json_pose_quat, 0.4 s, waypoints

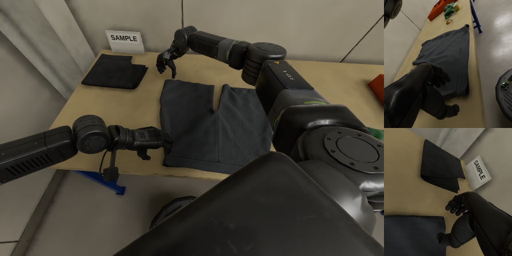R 667 -279 77, 0 1 -100, 91 42 1, 56, tips 15 12 124, 21 82 126, 4 83 125, -12 83 122, -28 85 109. L 308 -60 79, -2 -8 -100, 17 98 -9, 55, tips 15 -12 124, 21 -82 126, 4 -82 125, -12 -83 121, -27 -85 109. Base. Head -32 56. Camera 69 -39 582, 45 -30 -84, -53 -85 2
{"right": {"position": [0.667, -0.279, 0.077], "rotation": [0.001, -0.538, -0.843, -0.004], "gripper": 0.056, "thumb": [0.015, 0.012, 0.124], "index": [0.021, 0.082, 0.126], "middle": [0.004, 0.083, 0.125], "ring": [-0.012, 0.083, 0.122], "little": [-0.028, 0.085, 0.109]}, "left": {"position": [0.308, -0.060, 0.079], "rotation": [0.005, -0.086, -0.995, 0.043], "gripper": 0.055, "thumb": [0.015, -0.012, 0.124], "index": [0.021, -0.082, 0.126], "middle": [0.004, -0.082, 0.125], "ring": [-0.012, -0.083, 0.121], "little": [-0.027, -0.085, 0.109]}, "base": [0.000, 0.000, 0.000], "head": [-0.557, 0.975]}

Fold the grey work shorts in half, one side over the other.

{"right": {"position": [0.675, -0.277, 0.072], "rotation": [0.002, -0.527, -0.850, 0.000], "thumb": [0.015, 0.011, 0.124], "ring": [-0.012, 0.084, 0.122]}, "left": {"position": [0.301, -0.081, 0.073], "rotation": [0.003, -0.116, -0.992, 0.044], "gripper": 0.056, "index": [0.021, -0.082, 0.125], "ring": [-0.012, -0.082, 0.121]}}
